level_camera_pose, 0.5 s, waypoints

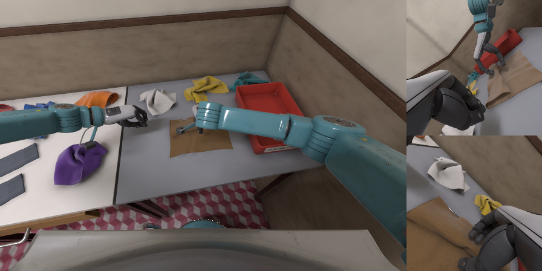R -16 509 375, 0 100 4, -16 -4 99, 39, tips 15 20 124, 21 74 125, 4 74 125. L -227 477 360, 35 90 25, -80 43 -43, 0, tips 13 -40 124, 22 -48 125, 4 -50 125. Base. Head 0 57. Camera 555, 0 84 54, 100 0 0
R496627344500600504484496599039t500500500i500500500m500500500 L443619340535590525420543457000t500500500i500500500m500500500 B500500500 E500500

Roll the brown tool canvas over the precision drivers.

R494626353502599487484514598039 Lt501496499i500498500m500501500
